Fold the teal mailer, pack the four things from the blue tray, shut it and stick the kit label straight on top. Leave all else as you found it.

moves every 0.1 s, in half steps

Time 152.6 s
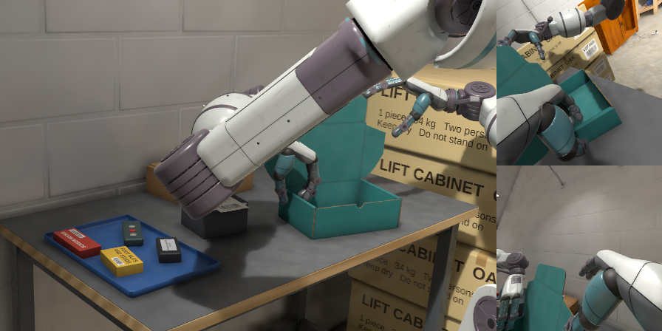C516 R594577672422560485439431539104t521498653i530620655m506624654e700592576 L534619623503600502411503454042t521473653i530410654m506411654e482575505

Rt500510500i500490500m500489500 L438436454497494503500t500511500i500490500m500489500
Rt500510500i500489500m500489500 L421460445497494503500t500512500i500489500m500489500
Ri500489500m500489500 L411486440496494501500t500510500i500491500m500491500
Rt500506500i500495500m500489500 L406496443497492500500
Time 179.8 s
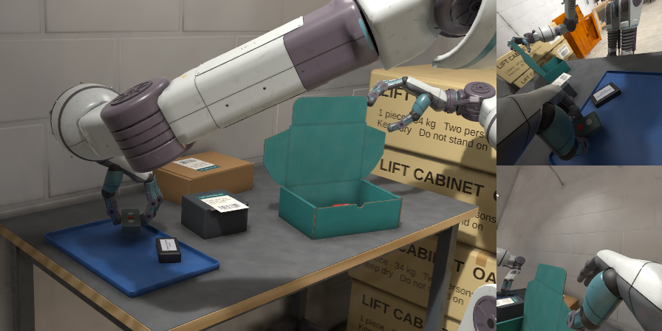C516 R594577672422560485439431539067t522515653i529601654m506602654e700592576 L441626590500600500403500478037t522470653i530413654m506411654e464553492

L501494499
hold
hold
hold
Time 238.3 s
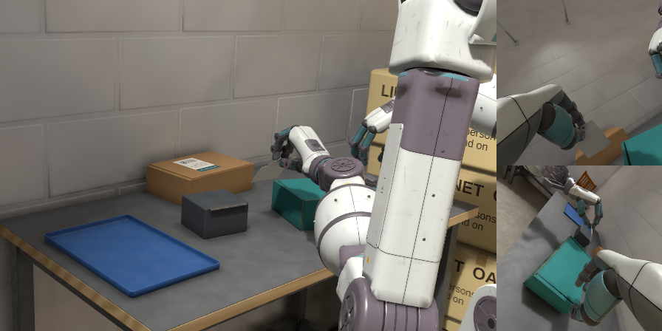C516 R588605663491596528408502462037t521529653i530587655m506586654e702576595 L528597620459552575528585456000t522450652i530434654m506434654e552610452

L584500555500506497500e481510556
L584498555500506497500e485510560
L584496555501508499500e472508564
L586502554500508497500e489508565
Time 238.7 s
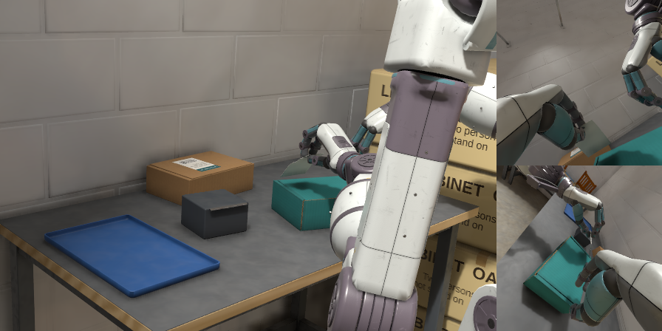C516 R588605662491596528408502462037t521529653i530587655m506586654e702576595 L546597631463552577527585455000t522450652i530434654m506434654e550612464

L584498555500508497500e495508568
L584496555500506497500e490504575
L573500546500506497500e478500567
L542498527e480498540
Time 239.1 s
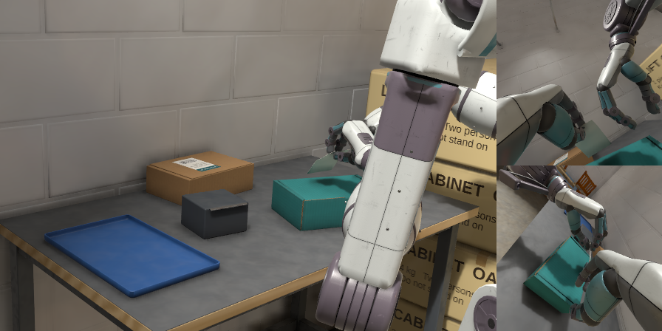C516 R588605663491596528408502462037t521529653i530587655m506586654e702576595 L562596642466552578527585454000t522450652i530434654m506434654e548613478

hold
hold
hold
Lm500503499
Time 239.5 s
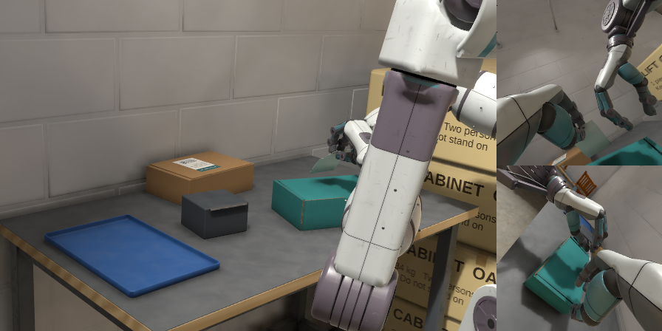C516 R588605662491596528408502462037t521529653i530587655m506586654e702576595 L562596641467553578527585454000t522450652i530434654m506434654e547613480

hold
L500500503
L500500503
L501500501
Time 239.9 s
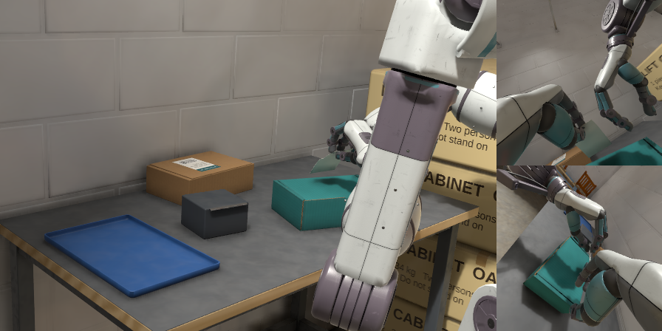C516 R588605663491596528408502462037t521529653i530587655m506586654e702576595 L562597642467553578527585454000t522450652i530434654m506434654e547613480

hold
hold
L499512501497504506500
L500524503495506510500
L499528501495506510500
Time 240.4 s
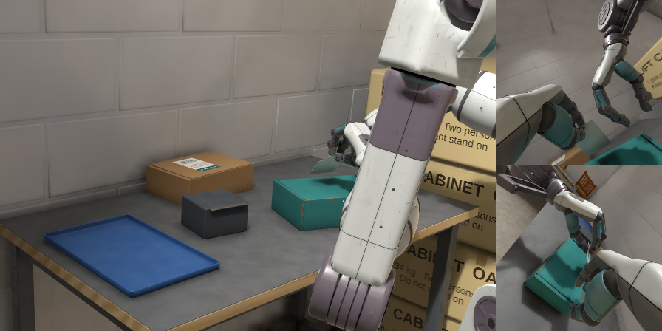C516 R588605663491596528408502462037t521529653i530587655m506586654e702576595 L562599642467553578523585452000t522450652i530434654m506434654e545613480

R496502498 L500524500
R479504492496500498500 L502522493496502498500
R458508487492500497500 L506524489493500496500
R447510484490500495500 L506530486489500494500
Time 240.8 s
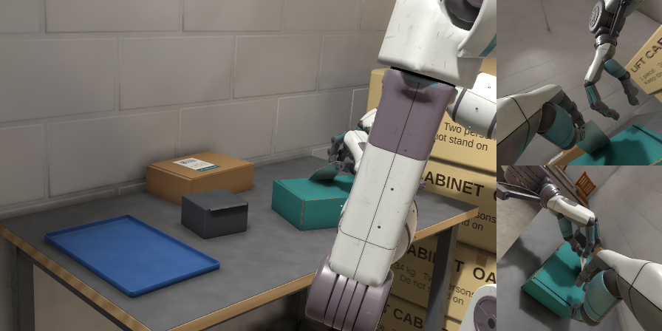C516 R584606661492596525408502462037t521529653i530587655m506586654e698576596 L563604641468555577522583449000t522450652i530434654m506434654e544613478

R444510484490500495500 L505536485486500494500
R445512483490502495500 L505536487486500494500
R447512484490500495500 L505534490487500495500e497500497
R447514484490500495500 L503528494489500497500
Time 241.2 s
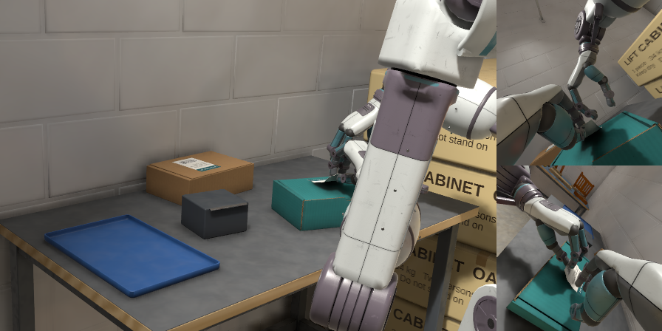C516 R573608657495598518408503462037t521529653i530587655m506586654e687576598 L564611638470563571525577442000t522450652i530434654m506434654e545613476

R447514484487500495500 L500524497492500497500
R448518483486500494500 L500512500494500497500
R452522484486500494500
R459528486485500495500
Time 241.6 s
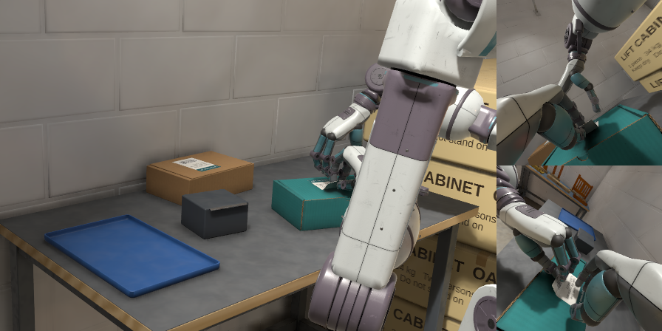C516 R563612654499600509408503462037t521529653i530587655m506586654e676576600 L564615638471567569526574439000t522450652i530434654m506434654e545613477

R471530489483502494500
R486528494 L500500500
R494522497
R501520501500500500500
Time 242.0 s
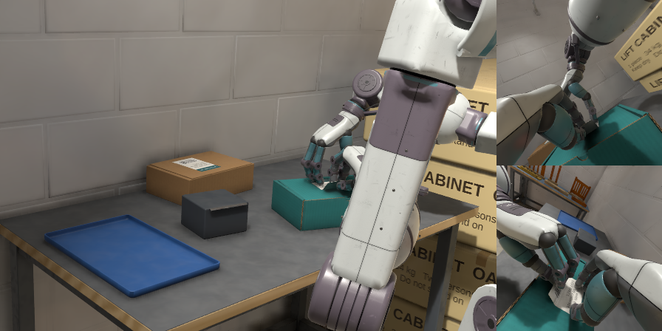C516 R559617652502600501407502462037t521529653i530586654m506586654e670576600 L564615638471567569526574439000t522451652i530434654m506434654e545613477

R503526500
R504526502
Rm500502501
Ri499503501
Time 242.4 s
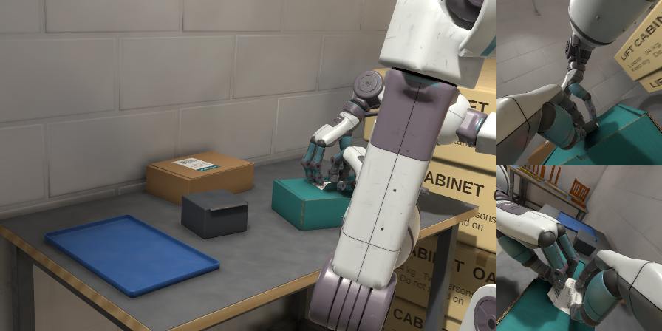C516 R559617652501600500407501462036t521529653i530585654m506585654e669576600 L564615638471567568526574438000t522451652i530434654m506434654e545613477

hold
Rm499503501 Lt500494498i499505498
Ri500504501 Lt500498500i500502500m500501500
Lt500501500i500499500m500499500
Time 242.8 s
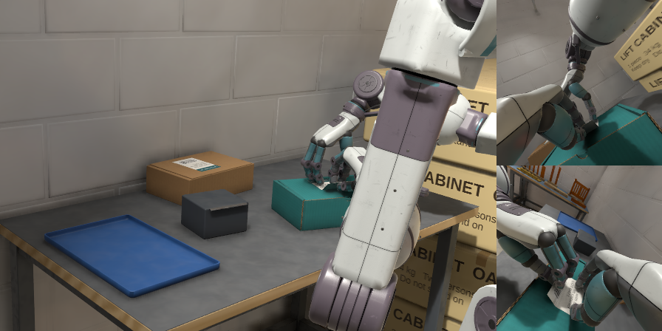C516 R559617652501600500408501462036t521529653i530585654m505586654e670576600 L564615638471567568526574438000t522451652i530434654m506434654e545613476

Rt501500501
Ri500504502m500503502 Li500498500m500499500
Rm500504502 Lt500500499m500498500
Rt501500501i500505502 Lt500502499i500497500m500496500
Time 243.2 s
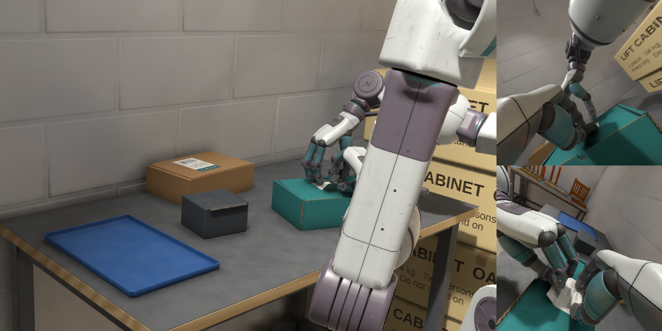C516 R559617652501600500408501462036t521530653i530585655m506586654e670576600 L564615638471567568526574439001t522454653i530432654m506433654e545613477

Ri500505501 Lt500502499m500497500
Rt501499500
R501526501i500505501
Rt502498500i500505501
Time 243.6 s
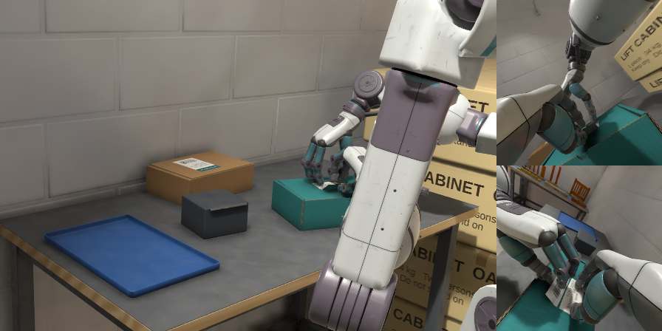C516 R559617652501600500408501462036t521530653i530586655m506586654e670576600 L564615638471567569526574439006t522457652i530430654m506430654e545613477

Ri500506501
Rm500504502 Lt500498500
hold
Rm500505502
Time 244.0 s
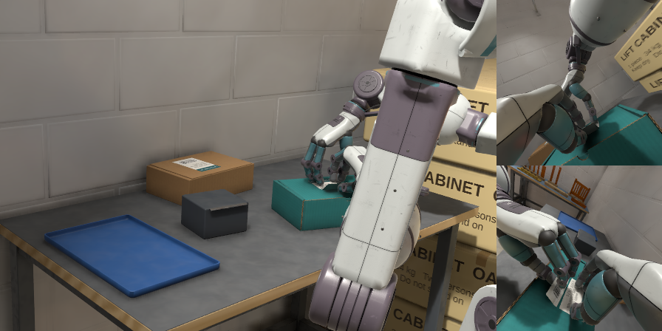C516 R559617652501600500408501462036t521530653i530586655m506586654e670576600 L564615638471567569526575439005t522456652i530430654m506430654e545613477

Ri500507501 Lt500500499i500498500m500498500
L500496497t499502500i500496500m500495500
L502490493i500497501m500496500
Rt501498500 L505488487t499503500i500497501m500496500
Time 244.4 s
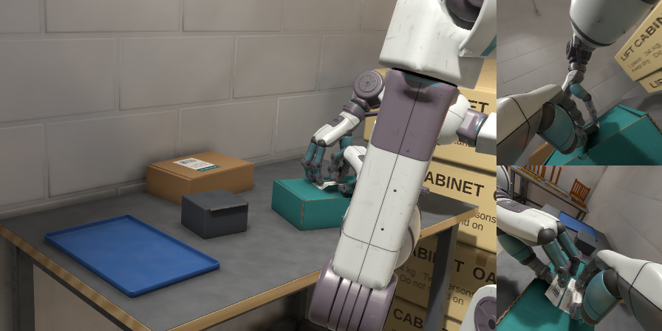C516 R559617652501600501408501462036t522530653i530586655m506586654e670576600 L564614637471567569526574439012t522460653i530427654m506426654e545613476

Ri499507501 L509488481i500498501
Ri499507501 L514488471t498500499i500498500m500499500
Rt499498500m499505502 L515486464
L517486460t500498500
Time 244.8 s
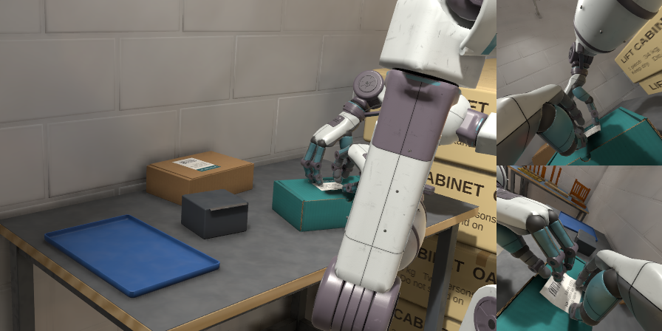C516 R559617652500600500408501462038t523529653i530588655m506587654e670576600 L567612632471566569526575439016t521461653i530425655m506424654e546613472

L512492469t501498500e500496473
Rt499498500 L506498483
Ri500504501
Rt499499500i500503500m500503501
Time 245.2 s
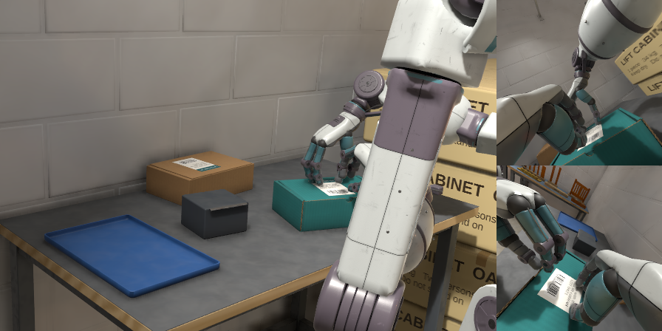C516 R559617652500600500408500462039t522528653i530588655m506587654e670576600 L569610627471567569526575439015t521460653i530424655m506424654e546612468

Rt499504500i500498500m500500501
Rt500508499i500495499m500498500
R503526503502500496500t500513498i500492499m500497500
L497504506
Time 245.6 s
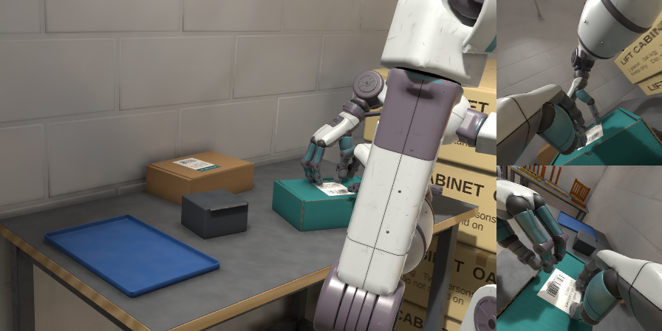C516 R558617651501600501408501462033t522533653i530587654m506585654e669576600 L568610627471567569526575439015t521460653i530424655m506424654e546612468

Rt500507499m500498500
Rt499498500i500497500
Rt499489502i500502501m500504501
Rt499489502i500503501
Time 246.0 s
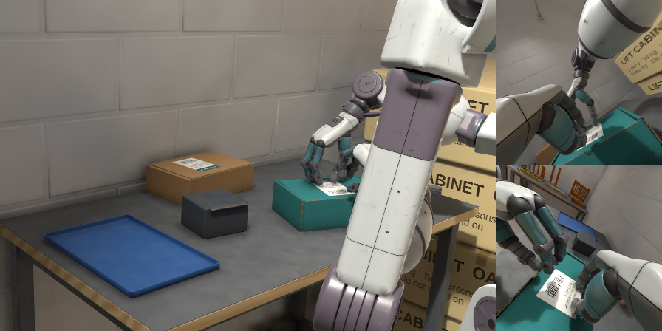C516 R558617651500600500408500462027t522537652i530585654m506584653e669576600 L568611627471567569526575439015t521460653i530424655m506424654e546612468

Rt499489502m500505502
R507518502t499490502i499502501 L490494498t500504500i500496500m500496500
R507508496502504496500t499490501m500504502 L475478491t500507500i500493500m500493500
R507496490 L461466482497502500500t500504500i500496500m500496500
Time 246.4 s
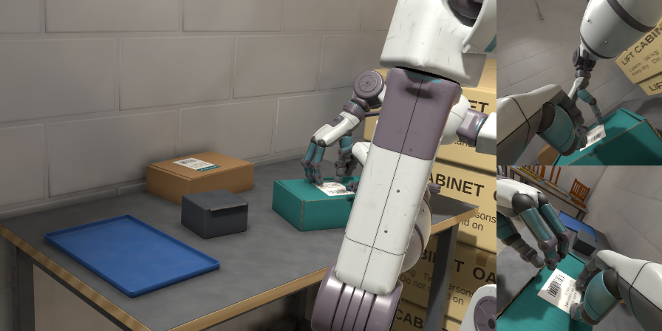C516 R559617651501600500407501463040t521527654i530588655m506587654e670576600 L566609627471567569526574439021t521463653i530421654m506421654e544612467

R506486489t500497500 L451466477493502498500t500505500i500495500m500495500
R509476478t501503500i500499500 L449470474492504497500i500498500m500498500e433480486
R516472458t501504500m500498500 L446474477492506497500t500506500i500495500m500495500e423474487
R522488441m500498499 L446480477489506497500t500503500i500498500m500498500e418470489
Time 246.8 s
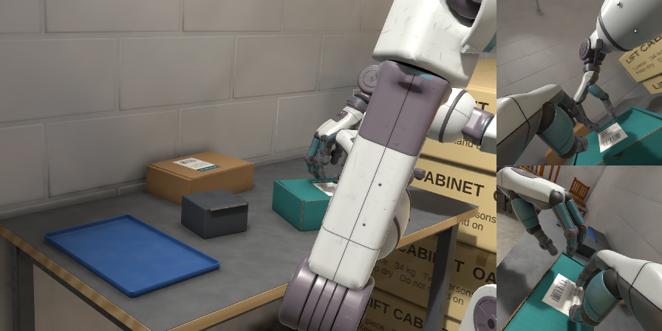C516 R561612647502600501407502464041t521527654i529588655m506589656e674577599 L556602622474570566525571434031t521468653i530417654m506416654e531608464

R523504440t500502500m500498499 L444480478487506495500t500505500i500495500m500495500
R520522454 L443482477486506497500t500502500i500497500m500498500
R511530473 L444482478486506497500t500505500i500495500m500495500
R503528492 L443480480487506495500t500503500i500498500m500498500e411452493
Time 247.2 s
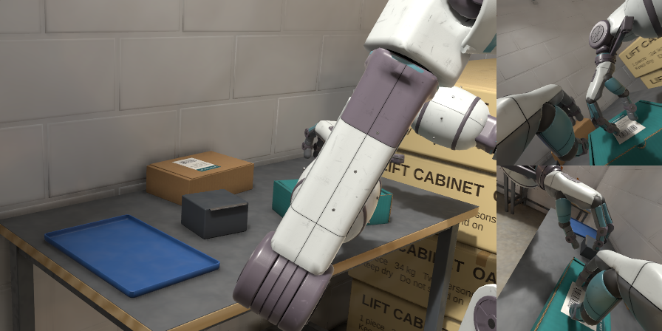C516 R565614637502600501407502464038t521529654i529587655m506587655e680581594 L545597617479577561524564427039t521472653i530412655m506412654e515600462

R500524500 L443482480487506495500t500505500i500495500m500495500
R500518500 L441484478486508497500t500503500i500498500m500498500
R500514500 L441484478485508495500t500505500i500495500m500495500
R501514499i501500500 L441482478486506494500t500502500i500498500m500498500
